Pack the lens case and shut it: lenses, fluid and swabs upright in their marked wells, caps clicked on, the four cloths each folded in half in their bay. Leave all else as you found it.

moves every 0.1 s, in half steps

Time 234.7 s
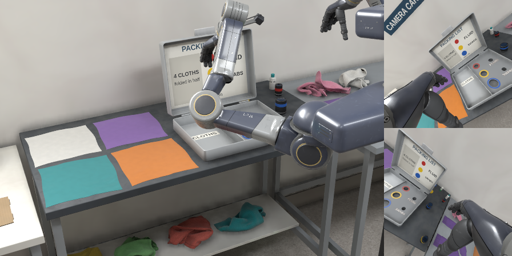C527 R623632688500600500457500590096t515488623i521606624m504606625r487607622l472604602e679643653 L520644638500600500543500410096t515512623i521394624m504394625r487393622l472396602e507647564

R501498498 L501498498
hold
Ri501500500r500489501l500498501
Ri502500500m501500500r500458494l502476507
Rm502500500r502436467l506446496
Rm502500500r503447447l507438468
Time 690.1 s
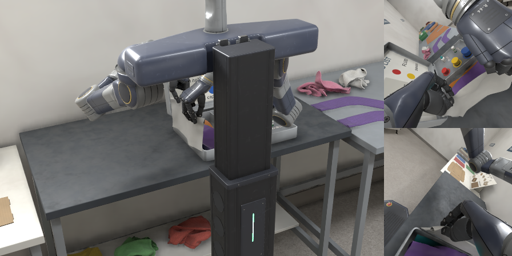C527 R497695650500600500407500464000t515536626i526548625m505550627r490543556l478542551e578693654 L484692688499600500407500464000t517460623i523448624m503454624r490457556l478458551e416664621

R525510508e522508473 L525510508
R524512510499500502500e524506469 L525512508499500502500
R524512510e520510467 L524512510
R527512509500500504500e517512464 L524512510500500504500
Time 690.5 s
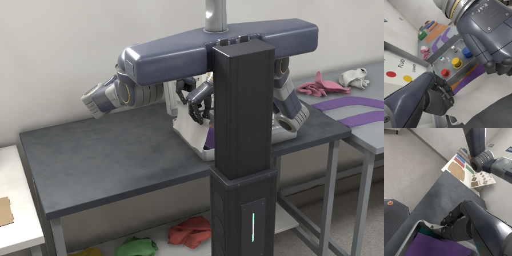C527 R502698653498600500407498464000t515536626i526548625m505550627r490543556l478542551e583694647 L490695690499600499407498464000t517460623i523448624m503454624r490457556l478458551e421664625

R525514508498498504500e515512461 L523514508500500506500
R524514510498498504500e510510461 L521516507498498504500
R523514508498500506500e510510461 L520516509498498504500
R523516508498500506500 L521516507498500506500
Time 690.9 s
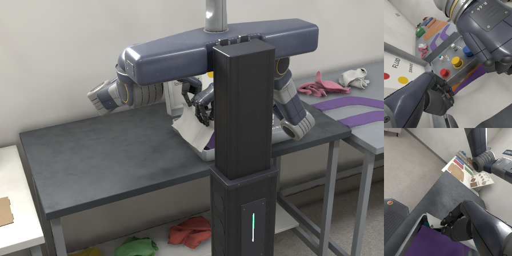C527 R508701655494600498407494463000t515536626i526548625m505550627r490543556l478542551e586697637 L494699693495600498407494463000t517460623i523448624m503454624r490457556l478458551e425663628

R522518509498500506500 L521516507500500506500
R523518508498498506500 L521518507500498506500
R521516507498498506500 L519516506498498506500
R517516505498500506500 L517514505498500506500e519486517
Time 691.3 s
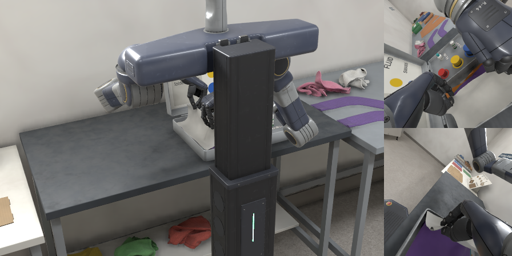C527 R513705657489599496408489463000t515536626i526548625m505550627r490543556l478542551e587699629 L499703695490599496408489463000t517460623i523448624m503454624r490457556l478458551e430662632

R514514504 L513512505500500506500e516488513
R510508502499500502500 L510508502
R506504500 L504504500499500502500
hold
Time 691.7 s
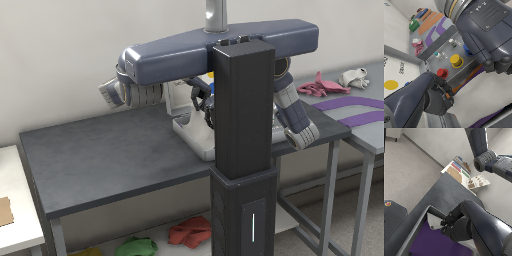C527 R515707658487599495408486463000t515536626i526548625m505550627r490543556l478542551e587700625 L501705696487599495408486463000t517460623i523448624m503454624r490457556l478458551e433660634

R499500497
R499500497
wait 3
L498500495
L496500494
